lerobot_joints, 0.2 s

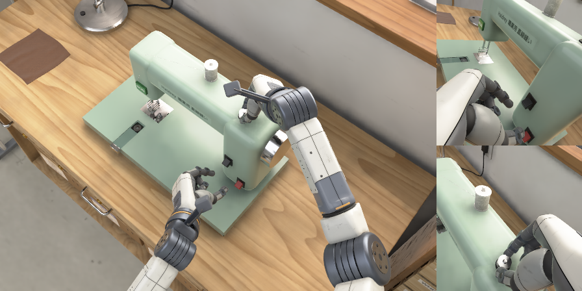R joints 70 18 -38 57 -139 73 -140, 662 -127 286, 7 33 -94, 98 -21 -1, 6, tips 16 31 124, 15 61 126, 6 44 67, -10 42 60, -21 40 54. L joints 26 4 -40 88 -10 -49 101, 567 -58 161, 43 -70 -57, -85 -52 0, 18, tips 15 -24 124, 15 -70 126, 6 -43 75, -10 -40 66, -21 -39 59. Torso joints 646. Camera 122 -25 1101, 49 -4 -87, -8 -100 0
{"right_j1.pos": 70.5, "right_j2.pos": 18.2, "right_j3.pos": -38.5, "right_j4.pos": 57.4, "right_j5.pos": -139.4, "right_j6.pos": 72.8, "right_j7.pos": -140.2, "right_grip.pos": 7, "right_thumb_x.pos": 16.0, "right_thumb_y.pos": 31.2, "right_thumb_z.pos": 124.3, "right_index_x.pos": 15.4, "right_index_y.pos": 61.2, "right_index_z.pos": 125.6, "right_middle_x.pos": 6.3, "right_middle_y.pos": 43.7, "right_middle_z.pos": 67.0, "right_ring_x.pos": -9.9, "right_ring_y.pos": 41.7, "right_ring_z.pos": 59.8, "right_little_x.pos": -21.4, "right_little_y.pos": 40.5, "right_little_z.pos": 54.0, "left_j1.pos": 26.1, "left_j2.pos": 4.4, "left_j3.pos": -39.8, "left_j4.pos": 87.8, "left_j5.pos": -10.3, "left_j6.pos": -48.8, "left_j7.pos": 100.5, "left_grip.pos": 19, "left_thumb_x.pos": 15.1, "left_thumb_y.pos": -23.5, "left_thumb_z.pos": 124.3, "left_index_x.pos": 15.3, "left_index_y.pos": -70.3, "left_index_z.pos": 125.7, "left_middle_x.pos": 6.4, "left_middle_y.pos": -43.5, "left_middle_z.pos": 74.6, "left_ring_x.pos": -9.7, "left_ring_y.pos": -40.3, "left_ring_z.pos": 65.7, "left_little_x.pos": -20.7, "left_little_y.pos": -38.7, "left_little_z.pos": 59.4, "t1.pos": 646.3}

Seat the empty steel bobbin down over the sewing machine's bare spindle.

{"right_j1.pos": 70.5, "right_j2.pos": 18.2, "right_j3.pos": -38.5, "right_j4.pos": 57.2, "right_j5.pos": -139.4, "right_j6.pos": 72.8, "right_j7.pos": -140.2, "right_grip.pos": 0, "right_thumb_x.pos": 15.9, "right_thumb_y.pos": 35.1, "right_thumb_z.pos": 123.3, "right_index_x.pos": 15.9, "right_index_y.pos": 57.2, "right_index_z.pos": 125.2, "right_middle_x.pos": 6.3, "right_middle_y.pos": 43.7, "right_middle_z.pos": 65.9, "right_ring_x.pos": -9.9, "right_ring_y.pos": 41.7, "right_ring_z.pos": 58.8, "right_little_x.pos": -21.5, "right_little_y.pos": 40.5, "right_little_z.pos": 53.6, "left_j1.pos": 26.1, "left_j2.pos": 4.4, "left_j3.pos": -39.8, "left_j4.pos": 87.8, "left_j5.pos": -10.3, "left_j6.pos": -48.8, "left_j7.pos": 100.5, "left_grip.pos": 19, "left_thumb_x.pos": 15.3, "left_thumb_y.pos": -23.4, "left_thumb_z.pos": 124.3, "left_index_x.pos": 14.7, "left_index_y.pos": -70.6, "left_index_z.pos": 125.1, "left_middle_x.pos": 7.0, "left_middle_y.pos": -43.5, "left_middle_z.pos": 74.0, "left_ring_x.pos": -9.7, "left_ring_y.pos": -40.4, "left_ring_z.pos": 65.4, "left_little_x.pos": -20.4, "left_little_y.pos": -38.7, "left_little_z.pos": 59.6, "t1.pos": 646.3}
